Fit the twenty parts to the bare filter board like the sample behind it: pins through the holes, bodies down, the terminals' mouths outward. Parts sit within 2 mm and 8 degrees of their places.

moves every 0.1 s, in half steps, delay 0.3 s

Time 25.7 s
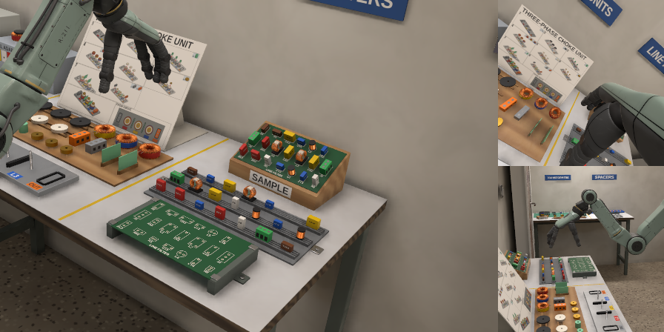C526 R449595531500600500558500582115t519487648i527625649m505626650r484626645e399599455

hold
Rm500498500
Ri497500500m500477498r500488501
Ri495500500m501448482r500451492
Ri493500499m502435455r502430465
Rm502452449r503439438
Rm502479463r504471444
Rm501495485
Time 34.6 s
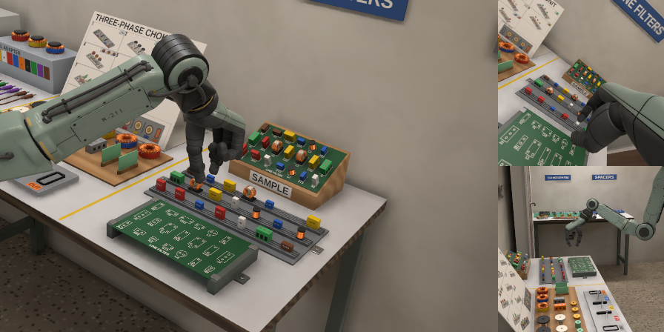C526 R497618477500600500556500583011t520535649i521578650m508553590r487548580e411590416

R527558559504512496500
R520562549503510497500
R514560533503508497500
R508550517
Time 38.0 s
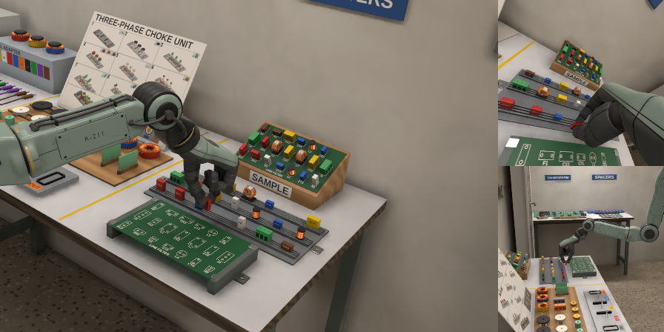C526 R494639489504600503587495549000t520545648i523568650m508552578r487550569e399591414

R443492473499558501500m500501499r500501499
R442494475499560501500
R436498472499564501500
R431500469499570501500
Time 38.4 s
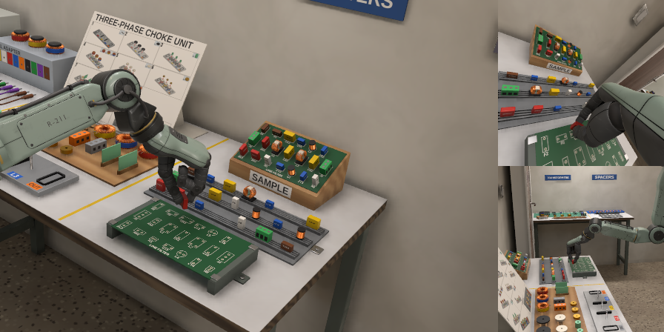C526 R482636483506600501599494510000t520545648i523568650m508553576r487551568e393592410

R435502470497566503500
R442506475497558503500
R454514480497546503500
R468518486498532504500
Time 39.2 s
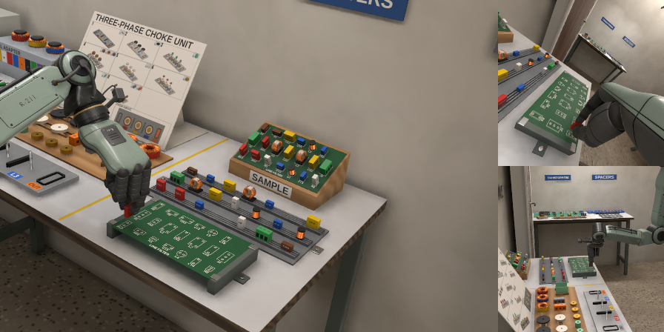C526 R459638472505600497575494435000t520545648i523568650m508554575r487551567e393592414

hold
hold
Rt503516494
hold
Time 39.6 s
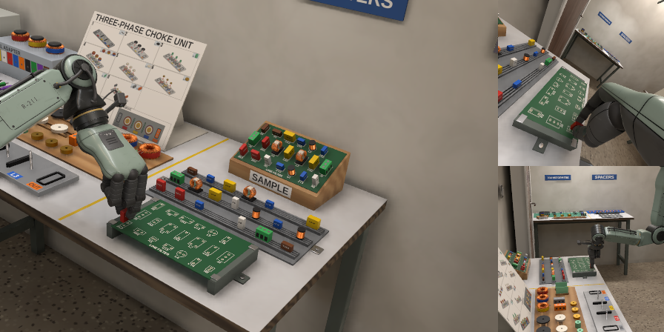C526 R459640472504600496575495434000t520545648i523568650m508554575r487551567e393592414

hold
R499502501499498499500
R498504504497498497500
R499506501
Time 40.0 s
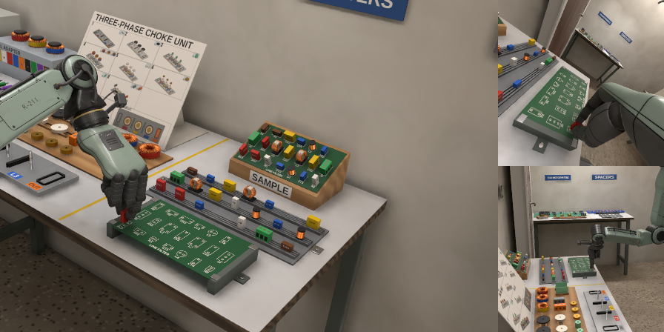C526 R459640472504600496575495434000t520545648i523568650m508554575r487551567e393592414

R500506500
R500508500500498500500
R500508500
hold
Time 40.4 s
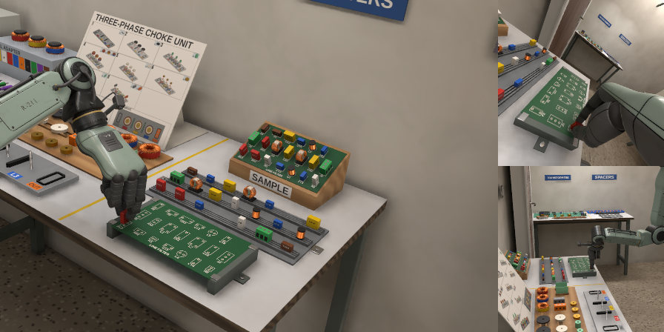C526 R459641472505600495575493435000t520545648i523568650m508554575r487551567e393592414

hold
hold
R500502500t502508498i501491497
Rt500501500i500499500
Rt500499500i500501500
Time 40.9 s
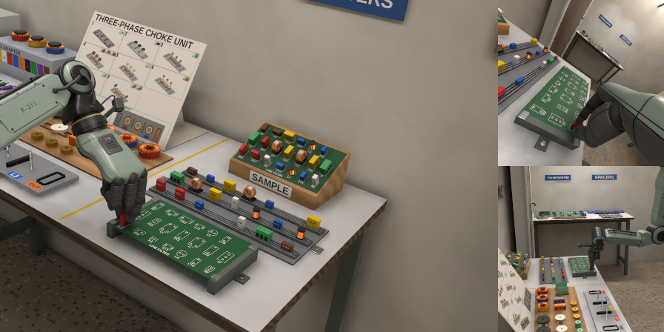C526 R459642472505600495576493435000t520545648i523568650m508554575r487551567e393592414

hold
Rt500499500i500501500
R500500500i500501500
Rt500495500i499505500m500500501r500500501
R500498500t500491499i499508499m500500502r500498506
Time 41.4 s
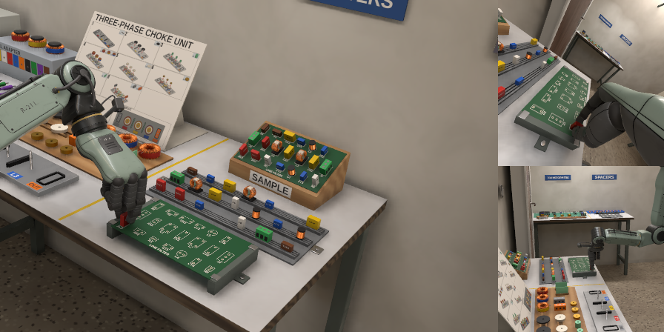C526 R459642472505600495576493435000t520543648i522570650m508554575r487551567e393592414

R500494500t500493500m500498509r500497508
R501490501500498500500i499504500m500499506r500497508
R504482513500488500500m500499509r500499506
R506476524500476500500m500500506r500500504
R510478540500458500500m500500506r500500503
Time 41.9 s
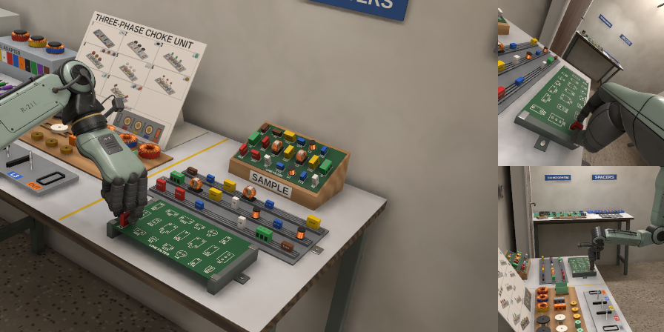C526 R459641473505600495576493436011t520535648i521578650m508552582r487548575e393592414

R515486554501444501500r500500502
R518490565501432501500
R519494572501426501500
R518496573503424500500
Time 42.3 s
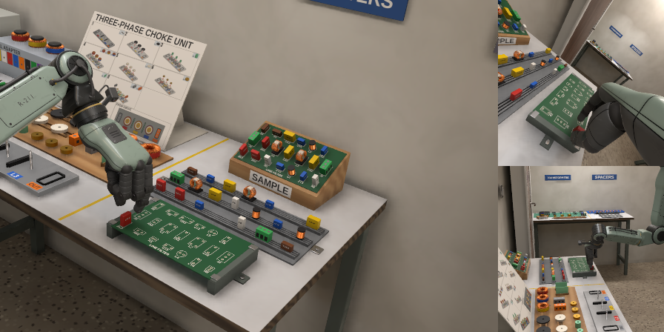C526 R461637481505600497592494461012t520535649i521578650m508552589r487548579e393592413

R519500572503426500500
R518504567503430500500
R517506563503434503500
R517508560503438503500
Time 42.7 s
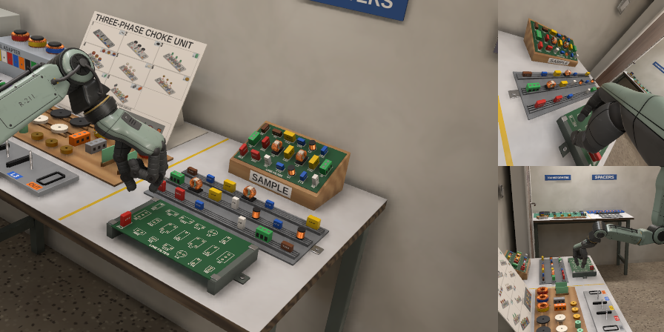C526 R465636495505600499599495510012t520535649i521578650m508552589r487548580e393592413

R517512557503440500500
R513514547503450500500
R510516534503464500500
R507516523503476500500
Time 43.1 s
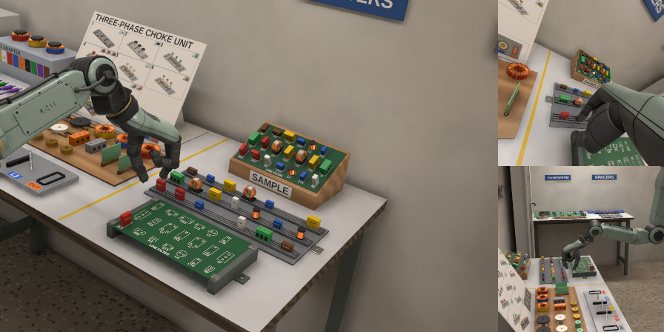C526 R468637509503600501582497557012t520535649i521578650m508552589r487548580e397591417

R504514513501488501500
R501508504
R500504500
hold
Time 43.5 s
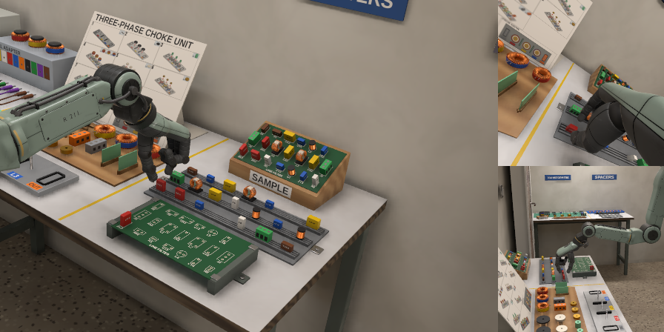C526 R470641516502600502565497576012t520535649i521578650m508552589r487548580e401591421

hold
hold
hold
R500512500501498499500t500503500i500497500
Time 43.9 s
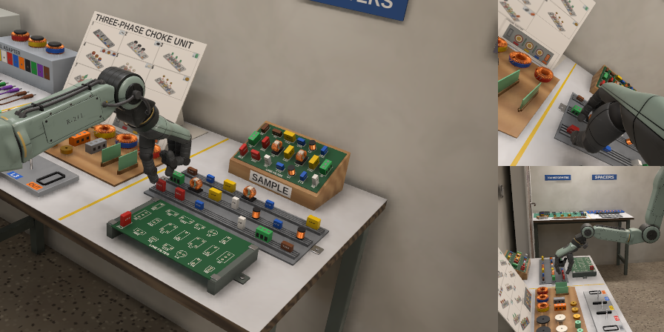C526 R470642517502600503565497576012t520535649i521578650m508552589r487548580e401591421

R500522500t500505500i500495500
R499522499i500495500
R500514500t499504500i500495500
R500506500t500504500i501495500
Rt500504500i501495500
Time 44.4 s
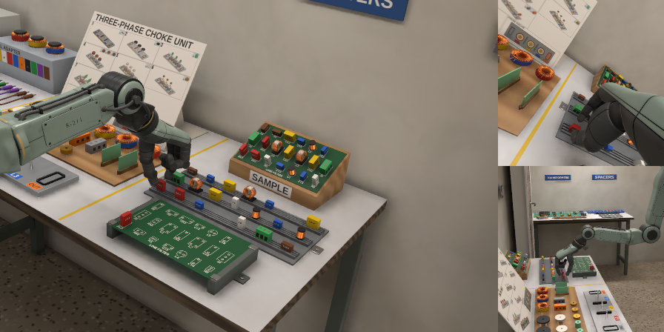C526 R470645517503600503565496576007t520538649i521575650m508552589r487548580e400591420

Rt500504500i501495500
Rt500504500i501495500
Rt500503499i500496499
Rt501510497i501490496m500500497r500501497
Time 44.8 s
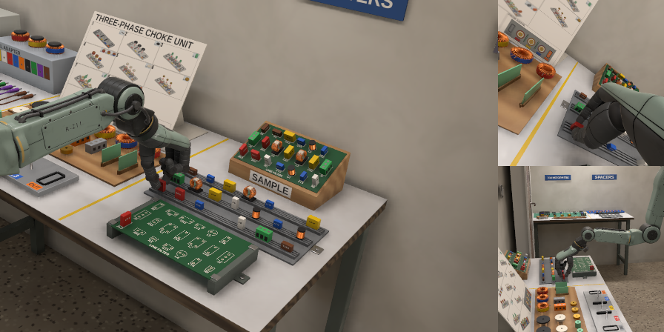C526 R470646516503600503565496576000t520542649i522569651m508552589r487548580e400591420

Rt502516494i503484493m500500496r500500496
Rt502517493i503484493
R500492500t502518494i503483494m500500496r500500497
R499482496m500500496r500500497
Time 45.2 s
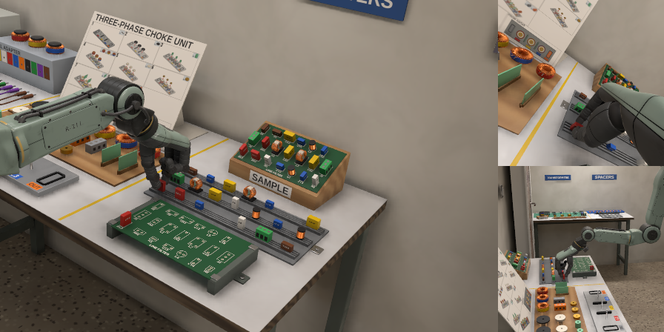C526 R470646516503600503565496576000t520544649i522567650m508553587r487549577e400591420

R498472474m500500496r500500497
R497466446m500500496r500501497
R495466415500502500500m500500496r500501497
R495472394
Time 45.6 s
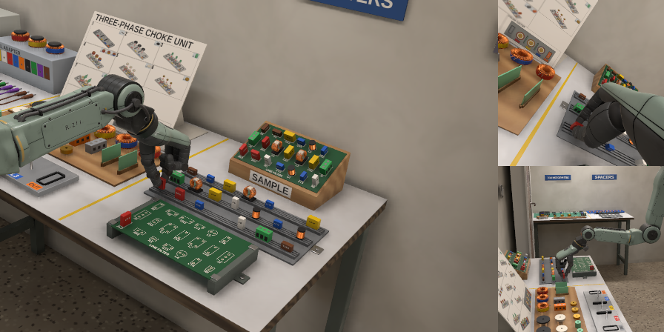C526 R470644515503600503565496576000t520545648i522568650m508553583r487549574e399591418

R493480379500502500500m500501497r500501497
R491486375499502499500
R492496385499502499500
R496504404m500501499r500501498
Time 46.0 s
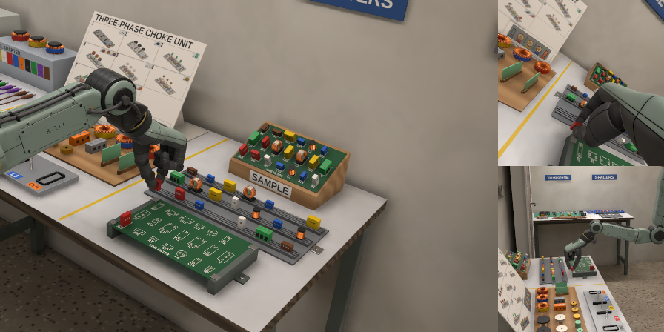C526 R469636492503600504566495575000t520545648i522568650m508553578r487550570e389592405

R498514426
R498520450497502500500
R500520476
R500516492
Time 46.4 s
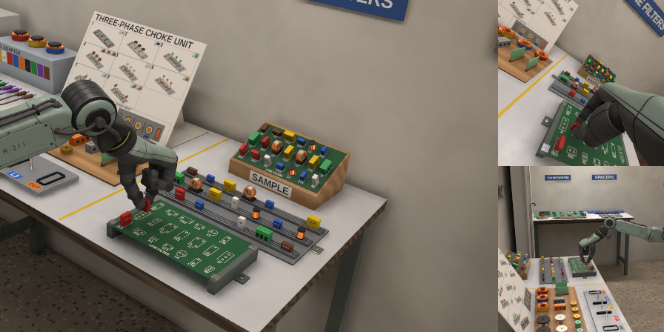C526 R467636470504600505566494575000t520545648i522568650m508554576r487551567e376591397

hold
hold
hold
hold
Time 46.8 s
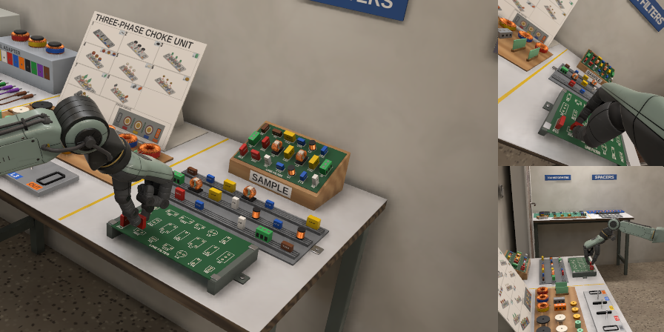C526 R467640467504600504567495574000t520545648i522568650m508555576r487551567e374591397

hold
R500502500503500500500
R499504499504498499500
R499506499
R497508500
R499508501
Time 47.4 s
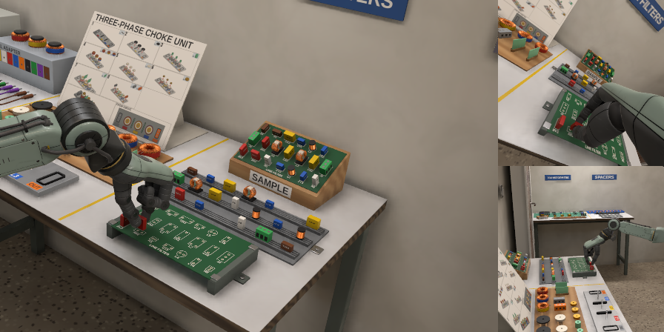C526 R467640467504600505566493575000t520545648i522568650m508555576r487551567e373591397

R500508500
hold
hold
hold
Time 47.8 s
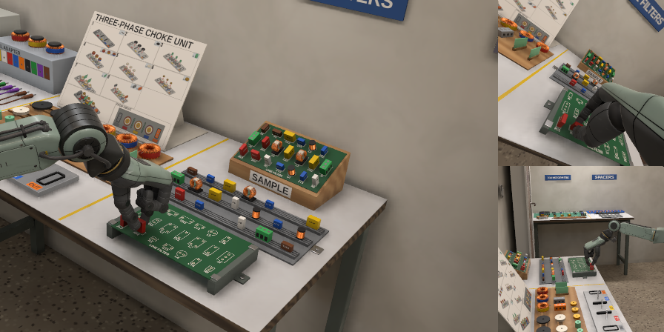C526 R467642467505600505566493575000t520545648i522568650m508555576r487551567e373591397

R500502500t502508498i501491497
Rt501500500i500499500
Rt500499500i500501500
hold
Rt500500499i500501500
R500500500t500499500i500501500
Rt500495500i499505500m500500501r500500501
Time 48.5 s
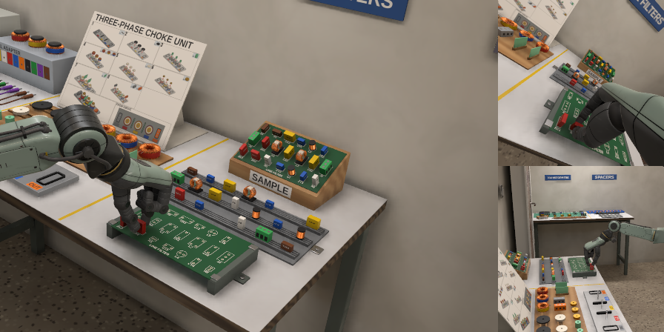C526 R467642467505600505566493575000t520542649i522569651m508555576r487551567e373591397

R500498500t500490500i499510499m500501504r500498506
R500494500t500493500i499508499m500498508
R501488501i499504500m500496507r500499506
R508472506m500498507r500499507
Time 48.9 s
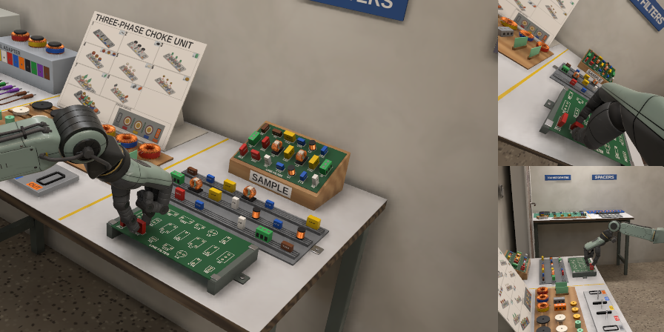C526 R467642467504600505566493575010t520536648i522576650m508555579r487550570e373591397

R520458516m499500506
R545464540r500499504
R569476561499500501500r500500502
R590490575497498503500m500500501
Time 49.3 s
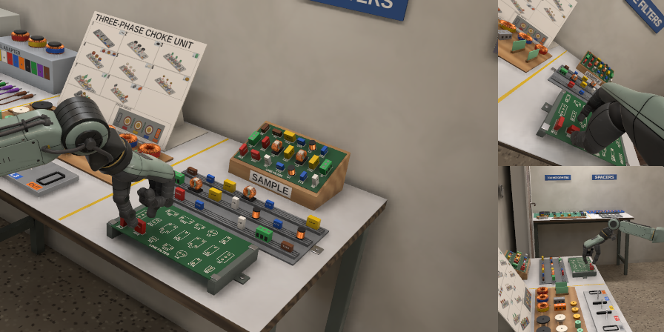C526 R469636469505600506566493575012t520534648i521578650m508552587r487548578e376591398

R600500582
R601508584
R597512582500500500500
R586518573
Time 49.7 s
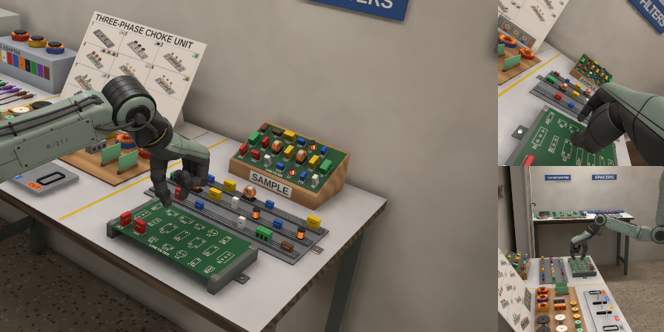C526 R488633484503600504565495576012t520534648i521578650m508552589r487548580e398592411

R572522561499500499500
R555524545
R537522531501500499500
R518520516
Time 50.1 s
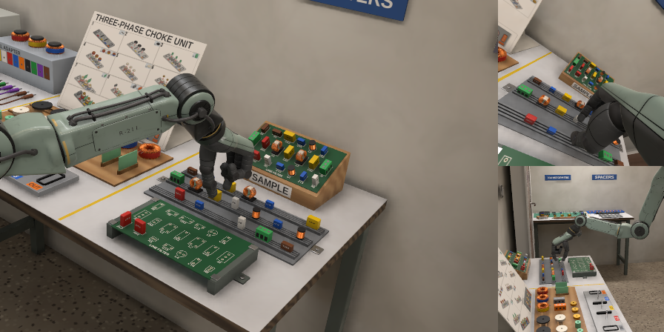C526 R508638502502600502565497576012t520534648i521578650m508552589r487548580e418586425

R507514505
R503508500
hold
hold
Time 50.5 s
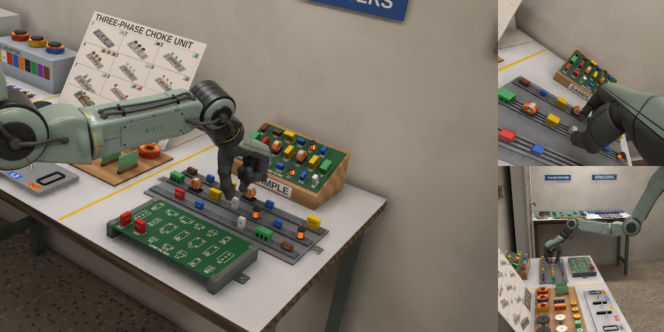C526 R512641505502600503565497576012t520534648i521578650m508552589r487548580e424583429

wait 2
R499512499t500503500i500495500
R499524499t500504500i500494500
R500524500500502500500t500504500i501494500
R500516500t500504500i501493500
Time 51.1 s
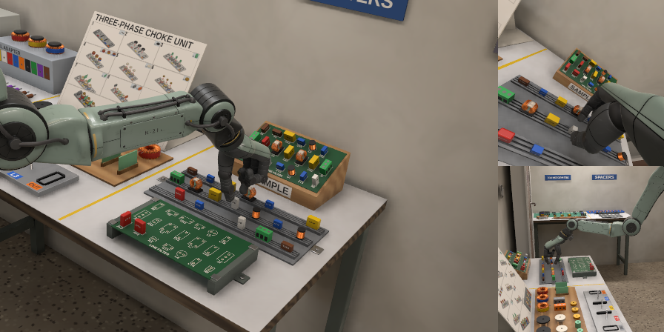C526 R512643505502600503565496576011t520535648i521577651m508552589r487548580e424583429

Rt500504500i501494500
Ri501494500
Rt500504500i501493499
Rt500501500i500497499
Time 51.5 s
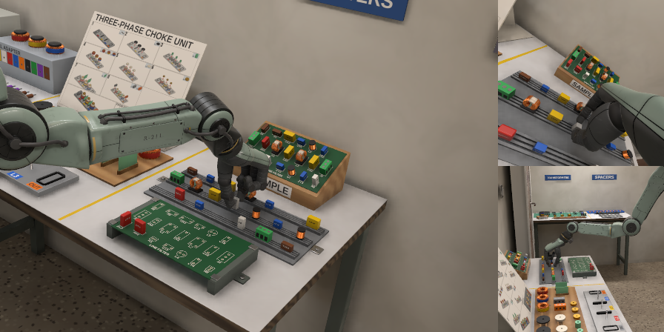C526 R512647505502600503566496575002t520540648i522569651m508552589r487548580e424583429

Rt500507498i501492497m500500499r500500499
Rt501514495i502486494m500500496r500500496
Rt502518494i503482493
Rm500500496r500500496
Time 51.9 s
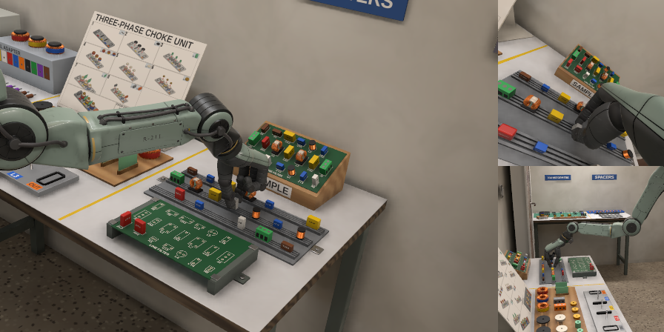C526 R512646505502600503566496575000t520540649i522566651m508552589r487548580e424583429

R500492500m500500496r500500497
R497484497r500500497
R484476482m500500496r500500497
R468470465m500500496r500501497
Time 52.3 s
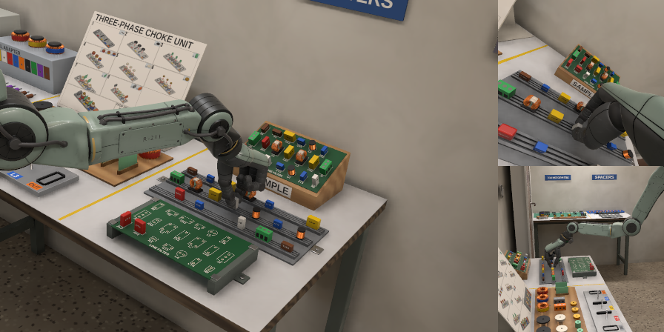C526 R512646505502600503566496575000t520542648i522565650m508552584r487548575e424583429

R450470443
R438472426500500500500m500500497r500501497
R430478418m500501497r500501497
R425484414500502500500
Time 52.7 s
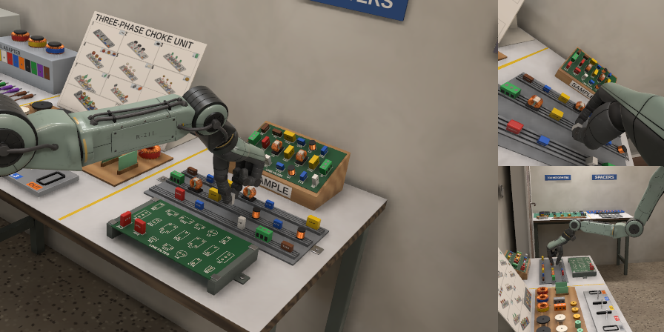C526 R506640498503600503566496575000t520542648i522565650m508552579r487549571e416587423

R422492412
R422496412m500501499r500502499
R431500422
R442506434
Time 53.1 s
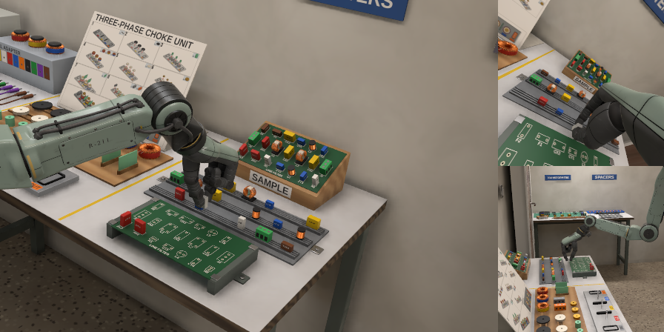C526 R492636482504600504567494574000t520542648i522565650m508553577r487550568e396592409

R458516451499500501500
R473520468
R485518484
R496514496
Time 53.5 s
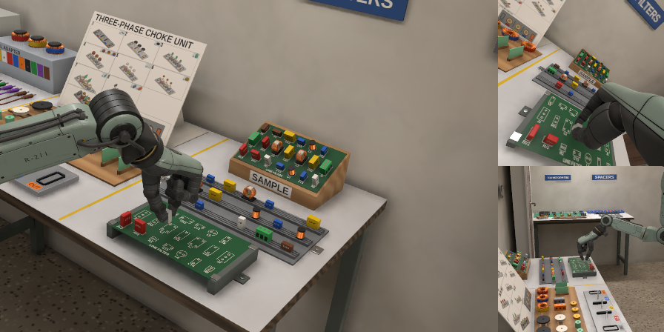C526 R477636465504600504567494574000t520542648i522565650m508554576r487552567e380592401

hold
R500502500
hold
hold
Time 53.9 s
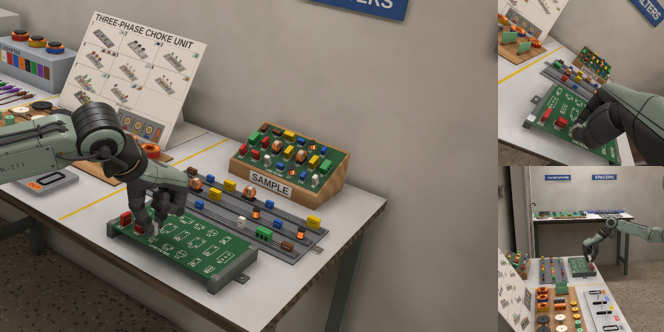C526 R475640462503600504567495574000t520542648i522565650m508554576r487552567e378592400

hold
R503504503494496503500
R504506504491494505500
R501506504493496504500
R501506501
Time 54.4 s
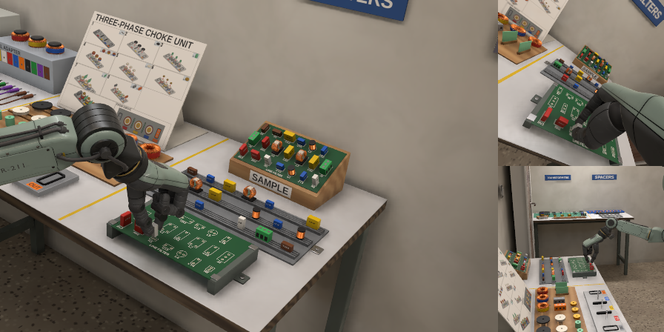C526 R475640462503600502566497575000t520542648i522565650m508554576r487552567e379592401

R500508500
R499508499
hold
hold
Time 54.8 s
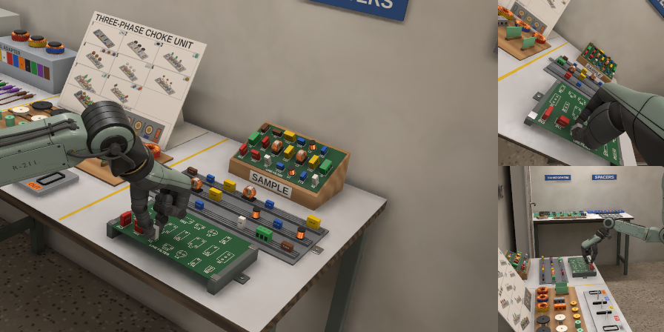C526 R475642463501600499564501577000t520542648i522565650m508554576r487552567e381592402

hold
R500502500t501509497i501491497
Rt500501500i500499500
Rt500499500i500501500
Rt500499500
Rt500499500i500501500
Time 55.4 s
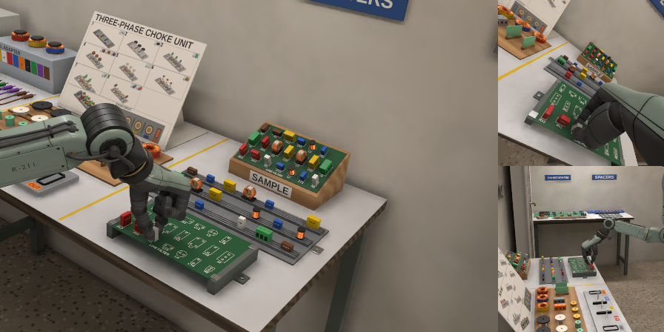C526 R475642463501600499564500577000t519542648i522566650m508554576r487552567e381592402

R500500500t500499500i500501500
Rt500495500i499505500m500500501r500500501
R500498500t501492500i499512499m500501504r500498505
R500494500t501494500i499509500m500498508r500499506
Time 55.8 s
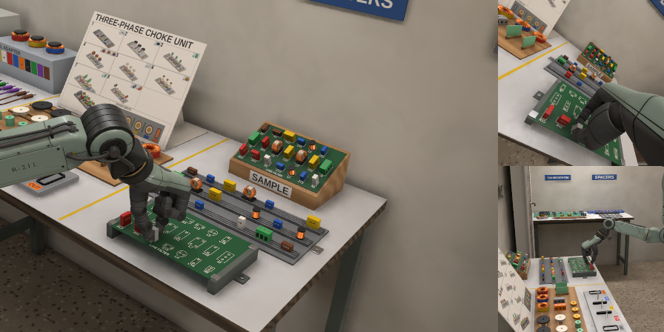C526 R475642463501600499564500577002t519540648i522567650m508554576r487552567e381592402

R501488501t500498500m500498509r500499506
R503474506t500501500m500498507r500499506
R505460514t500502500m500501504r500498505
R512456540m500500503r500498505
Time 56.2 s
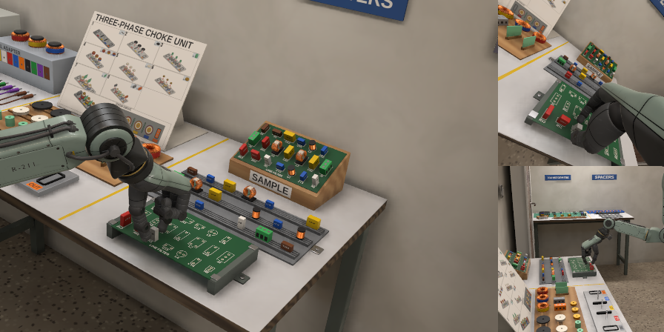C526 R475642463501600499564500576013t520533649i521577650m508553582r487551572e381592402

R522462569503500500500m500500503
R530476589
R534488602
R535496609503500500500
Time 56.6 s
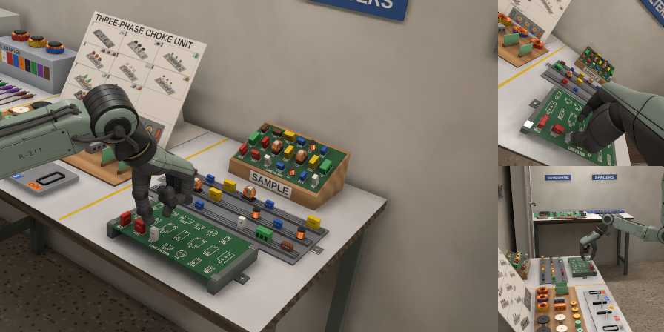C526 R478632471501600499565500576011t520535649i521577650m508552588r487548579e388592405

R533502608
R533508608503500497500
R533514608
R535520606504502499500
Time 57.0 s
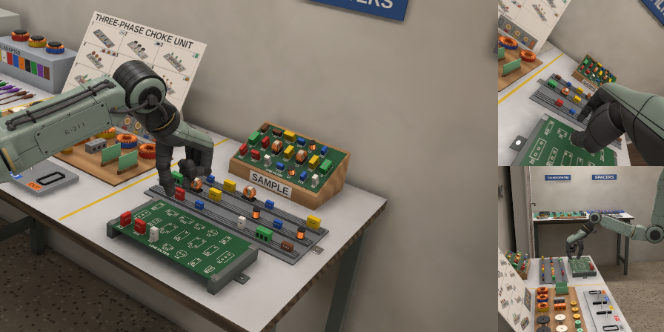C526 R485631495501600500565500576011t520535648i521577650m508552589r487548580e403591416

R534526602
R528530590503500497500
R524530573503500497500
R517530552
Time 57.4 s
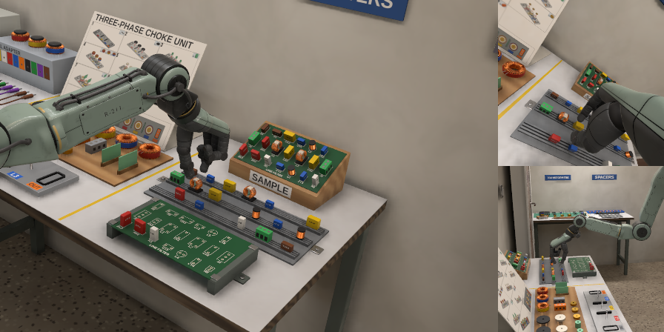C526 R493636519501600501565499576011t520535648i521577650m508552589r487548580e415585432

R511530533
R506524516
R503514503
hold
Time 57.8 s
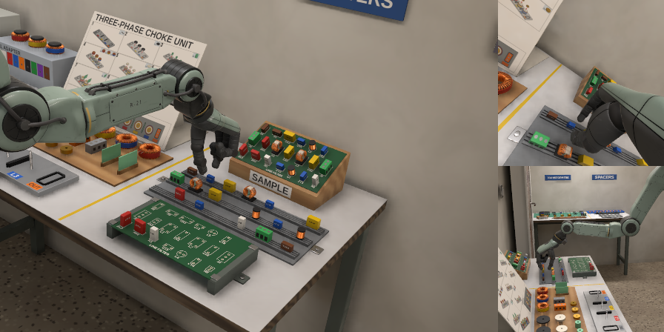C526 R497641531502600501565498576011t520535648i521577650m508552589r487548580e422580441

R500502497501500499500
hold
hold
hold
